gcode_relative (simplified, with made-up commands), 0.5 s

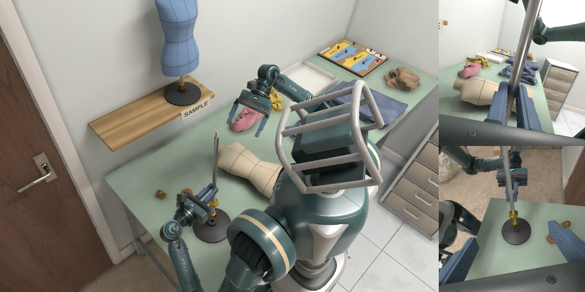R 392 -88 408, -20 74 -64, 94 33 8, 100. L 341 100 264, 16 -99 0, -99 -16 0, 13. Base. Camera -131 559 1201, 47 -48 -74, -68 -73 4

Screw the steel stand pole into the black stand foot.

T2 G91 G1 X0.3 Y-0.2 Z-16.4 A-0.3 B-0.2 C0.0 S0.0
